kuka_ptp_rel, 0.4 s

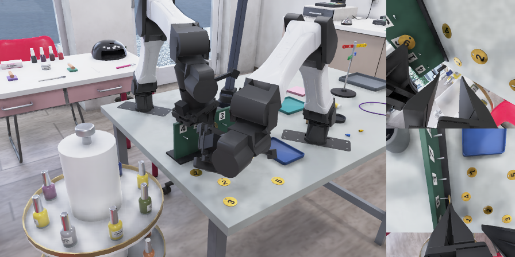R joints 46 33 70 82 76 71, 267 31 99, -24 10 -97, 43 90 -1, 0. L joints 17 37 81 66 34 -43, 383 70 59, -29 -78 -56, 73 20 -66, 46. Camera 997 268 474, -83 -33 -46, -38 93 1

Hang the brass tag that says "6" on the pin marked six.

R: PTP_REL {A1 0.00, A2 -0.94, A3 1.27, A4 -0.50, A5 0.00, A6 0.00}
L: GRIP(45.7)
